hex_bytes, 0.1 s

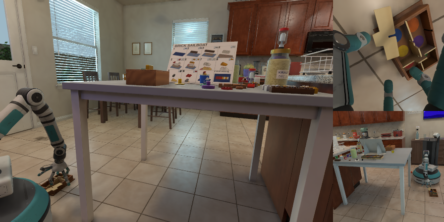R -779 763 1119, -24 96 11, 10 -9 99, 87, tips 0 -58 147, 113 -36 129, 29 40 147, -28 39 147, -113 -37 129. Base. Camera 888, 1 21 98, 100 -3 0

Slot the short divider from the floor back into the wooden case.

7ED7ED7E57D984893791A80082D8008008008007E67DC8018197DC801800800800800800800
